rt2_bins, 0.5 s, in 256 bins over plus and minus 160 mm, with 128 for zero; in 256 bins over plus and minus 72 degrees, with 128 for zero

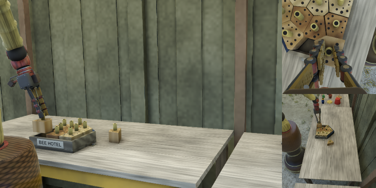R 485 51 148, 4 -33 -94, -99 -11 0, 16. Camera -735 -701 416, 96 24 -15, 24 -97 -3

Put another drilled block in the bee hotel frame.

0 129 128 119 128 128 129 255
